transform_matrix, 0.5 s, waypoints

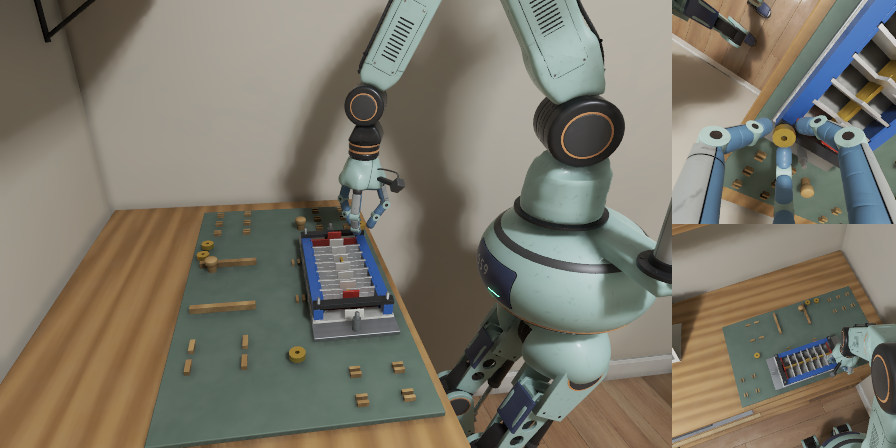R 343 -109 926, 0 0 -100, 100 9 0, 30, tips 0 -23 146, 20 12 147, -20 11 147. Base. Camera 524 690 1353, -14 -87 -47, -99 15 2
matrix: -0.093 0.996 0.004 0.343 0.996 0.093 -0.002 -0.109 -0.003 0.004 -1.000 0.926; gripper: 0.030; thumb: 0.000 -0.023 0.146; index: 0.020 0.012 0.147; middle: -0.020 0.011 0.147
base: 0.000 0.000 0.000

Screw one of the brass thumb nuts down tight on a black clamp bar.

matrix: -0.936 0.352 0.000 0.342 0.352 0.936 0.001 -0.109 0.001 0.001 -1.000 0.926; gripper: 0.029; thumb: 0.000 -0.021 0.146; middle: -0.020 0.011 0.146
